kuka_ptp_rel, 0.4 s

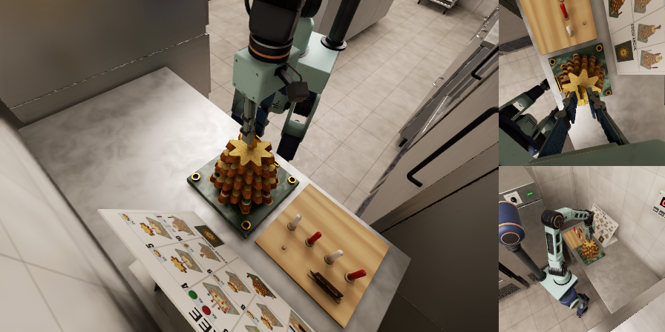R joints -28 15 -23 113 7 53 -69, 445 60 232, 0 0 -100, 94 -34 0, 24. Torso joints 432. Base. Camera 781 153 608, -55 -14 -82, -40 91 11

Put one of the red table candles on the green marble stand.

PTP_REL {A1 -1.23, A2 -0.86, A3 0.53, A4 -3.60, A5 -1.15, A6 4.40, A7 2.97}
